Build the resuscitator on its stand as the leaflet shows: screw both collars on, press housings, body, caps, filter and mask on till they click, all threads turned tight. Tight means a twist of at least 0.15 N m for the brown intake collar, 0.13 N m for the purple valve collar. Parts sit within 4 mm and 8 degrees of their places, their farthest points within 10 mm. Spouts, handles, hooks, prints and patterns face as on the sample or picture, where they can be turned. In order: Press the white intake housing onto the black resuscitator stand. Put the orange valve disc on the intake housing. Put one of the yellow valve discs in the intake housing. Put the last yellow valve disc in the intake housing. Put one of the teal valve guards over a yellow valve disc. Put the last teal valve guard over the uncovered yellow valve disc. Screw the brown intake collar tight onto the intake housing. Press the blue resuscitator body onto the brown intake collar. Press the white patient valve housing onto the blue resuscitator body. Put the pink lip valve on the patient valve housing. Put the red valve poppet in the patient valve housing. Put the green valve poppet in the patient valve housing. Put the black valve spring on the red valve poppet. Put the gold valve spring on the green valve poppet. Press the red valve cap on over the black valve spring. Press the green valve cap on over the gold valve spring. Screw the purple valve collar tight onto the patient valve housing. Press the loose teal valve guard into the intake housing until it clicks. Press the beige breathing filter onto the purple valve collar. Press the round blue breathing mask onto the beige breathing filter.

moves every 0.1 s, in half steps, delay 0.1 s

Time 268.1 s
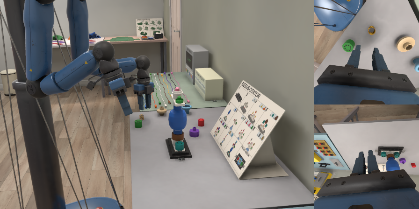C519 R471601518532594489482517597012e383580547 L478639635501600496577502564034e400582650

L478536536506494502500
L487526523504496501500
L495514511
hold
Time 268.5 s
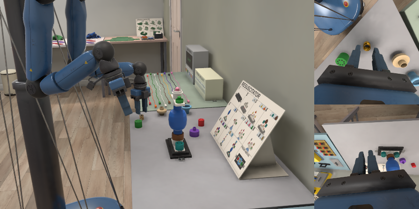C519 R471601518532594489482517597012e383580547 L474647642500600500574500567034e395581650

L500500500
hold
L500502500
L500512500
L500522500
L500526500
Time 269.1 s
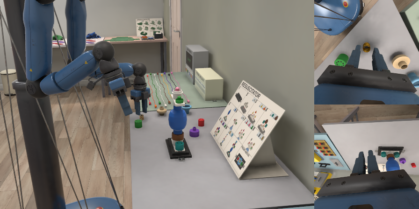C519 R471601518532594489482517597012e383580547 L474648642500600500574500567034e395581650

L500524500
L500514500
L500506500
hold
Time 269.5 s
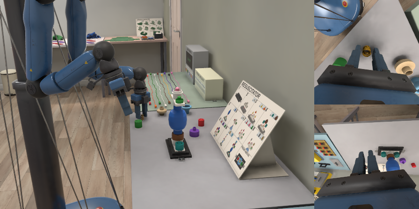C519 R471601518532594489482517597012e383580547 L474653642500600500574500567034e396582650

hold
L500498500500500500494
hold
L500500500
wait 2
